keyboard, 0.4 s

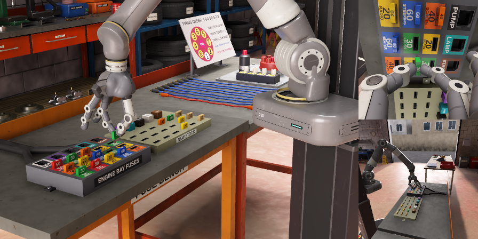R -192 485 1522, -6 100 4, -84 -7 54, 4, tips 0 -15 175, 30 94 177, 0 12 177, -30 103 173. Base. Camera 563, 0 29 96, 100 2 0

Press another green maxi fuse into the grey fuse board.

> a15 f16 s26 x4
